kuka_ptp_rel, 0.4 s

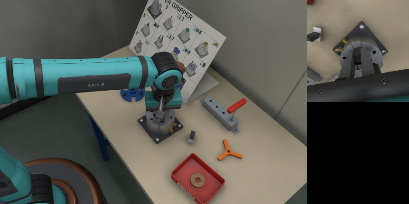R joints 6 -7 111 0 75 -76, 578 -59 97, 0 0 -100, -94 34 0, 14. Camera 324 -507 840, 27 55 -79, 90 -44 0

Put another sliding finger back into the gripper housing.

PTP_REL {A1 0.04, A2 0.00, A3 0.14, A4 0.07, A5 -0.15, A6 -0.07}
GRIP(29.6)
